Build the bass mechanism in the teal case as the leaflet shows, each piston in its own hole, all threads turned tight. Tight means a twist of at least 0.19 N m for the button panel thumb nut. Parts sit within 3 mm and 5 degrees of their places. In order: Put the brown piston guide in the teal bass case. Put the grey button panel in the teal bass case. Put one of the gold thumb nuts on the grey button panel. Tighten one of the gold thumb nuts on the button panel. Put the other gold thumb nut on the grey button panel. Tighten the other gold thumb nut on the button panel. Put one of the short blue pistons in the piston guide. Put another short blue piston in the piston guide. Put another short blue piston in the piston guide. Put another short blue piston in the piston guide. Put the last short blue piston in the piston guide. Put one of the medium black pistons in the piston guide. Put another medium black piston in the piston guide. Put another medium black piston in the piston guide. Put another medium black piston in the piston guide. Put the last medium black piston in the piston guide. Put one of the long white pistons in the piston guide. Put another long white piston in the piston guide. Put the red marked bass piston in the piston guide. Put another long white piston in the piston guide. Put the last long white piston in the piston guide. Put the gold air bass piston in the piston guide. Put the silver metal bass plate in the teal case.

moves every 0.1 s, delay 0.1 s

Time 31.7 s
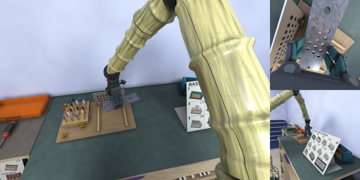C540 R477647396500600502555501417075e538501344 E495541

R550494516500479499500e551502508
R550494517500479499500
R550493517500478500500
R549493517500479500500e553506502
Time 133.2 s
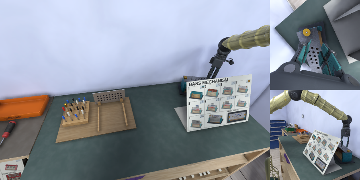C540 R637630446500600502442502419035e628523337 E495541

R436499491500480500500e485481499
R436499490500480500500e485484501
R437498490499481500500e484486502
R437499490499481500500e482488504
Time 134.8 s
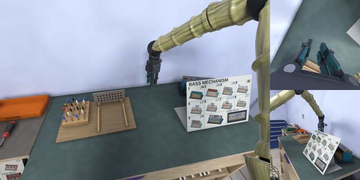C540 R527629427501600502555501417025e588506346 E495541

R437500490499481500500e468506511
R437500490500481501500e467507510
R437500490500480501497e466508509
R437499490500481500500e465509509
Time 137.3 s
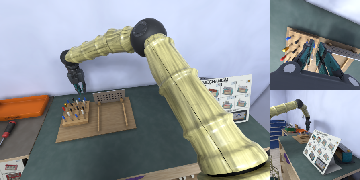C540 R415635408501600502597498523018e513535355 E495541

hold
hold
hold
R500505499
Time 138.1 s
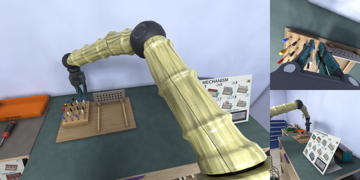C540 R415640408501600503597499522018e513537356 E495541

R500511499
R500506499
hold
hold
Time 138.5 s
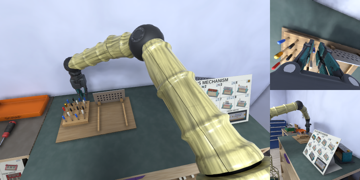C540 R415645408501600503597499522018e512539356 E495541

R500500500500500500490
Re502503502
hold
hold
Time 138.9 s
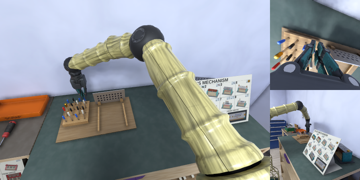C540 R415645408501600502598499522009e513540357 E495541

hold
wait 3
R500493500
R500485500
R500473500
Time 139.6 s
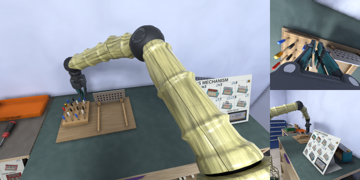C540 R415644408501600502597499522009e513540356 E495541

R501464500e506482496
R505456501e510478496
R511454503e514475495
R521459506500501500500e522476497
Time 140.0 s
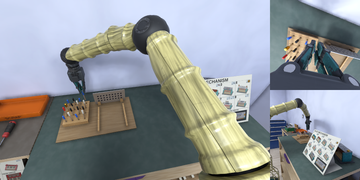C540 R416629408501600503597499522009e516531355 E495541

R533470508499502500500
R543484510499502500500
R549492513499503500500e540487504
R551498513499503500500e542491505
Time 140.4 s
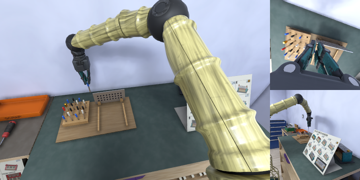C540 R432615412500600503598499519009e533520355 E495541

R552499513499502500500e541492503
R552499512499502499500e541493501
R552499512500503499500e540495501
R552500513500503500500
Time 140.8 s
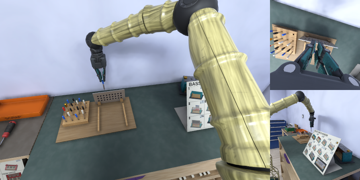C540 R455615418500600502599499516009e552517356 E495541

R552500513499503500500
R552498513e538498497
R552499512499502500500e539500497
R552499512499503500500e537500496
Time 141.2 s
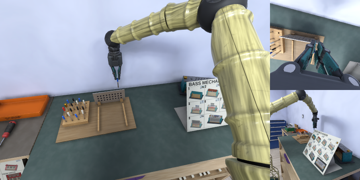C540 R478614424500600501599500512009e569515355 E495541

R552499512500503499500e535500495
R552500513500502499500e534501495
R551499513500502500500e533501494
R551499512499503500500e532502493
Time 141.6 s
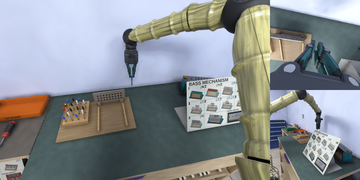C540 R501614430500600501600500508009e585516353 E495541

R552499512499503499500e531504493
R552499512500502499500e531505493
R552499512500502500500e530505492
R552499512500503500500e528505492
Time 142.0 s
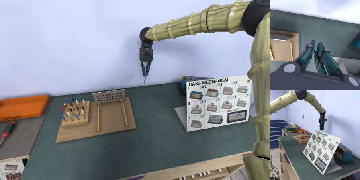C540 R524614436500600500600500505009e599518350 E495541

R551499513500503500500e526506493
R551500512499502500500e524507493
R552500512499502499500e523508493
R552499512500503499500e522508493
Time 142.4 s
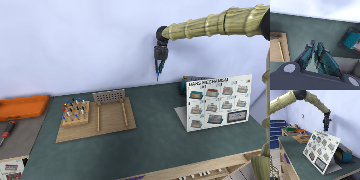C540 R547614442499600499600501501009e610521346 E495541

R551499512500503500500e521508493
R551499512500502500500e519508494
R551499512500502499500e517509495
R551499512500503499500e516510496
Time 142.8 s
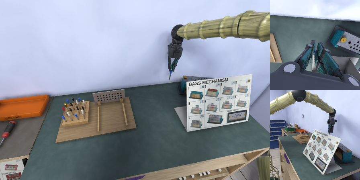C540 R567614447499600499600501497009e617524344 E495541

R551499512500503500500e515511496
R551499513500502500500e512511497
R552500512500502499500e510512499
R551499512500503499500e509512500
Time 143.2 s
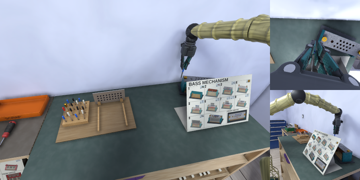C540 R593613454499600498600501493009e625530343 E495541

R550499512e507513501
R546499511500502500500e504513503
R539499509500502500500e502512504
R528499507e500508503
